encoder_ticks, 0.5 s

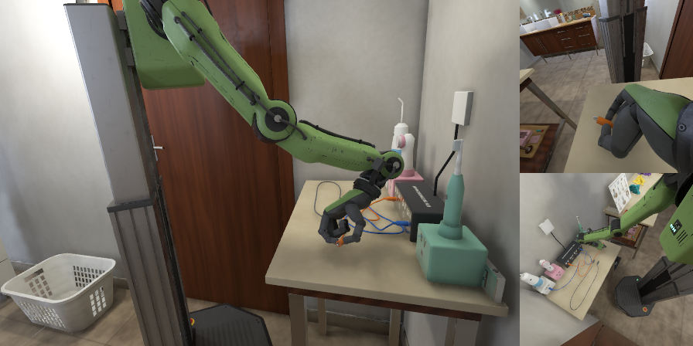R joints 29 15 40 -113 -133, 356 -371 40, -32 -59 -74, -73 65 -20, 1, tips 18 35 106, 18 57 108, 7 44 63, -10 42 56. Torso joints 870. Base. Camera 76 -828 373, 22 94 -27, 96 -25 -9
2376,2217,2502,768,535,1,18,35,106,18,57,108,7,44,63,-10,42,56,870,0,0,2048

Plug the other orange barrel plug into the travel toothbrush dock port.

2344,2234,2613,822,1069,0,18,38,103,19,52,105,7,45,63,-10,43,56,870,0,0,2048
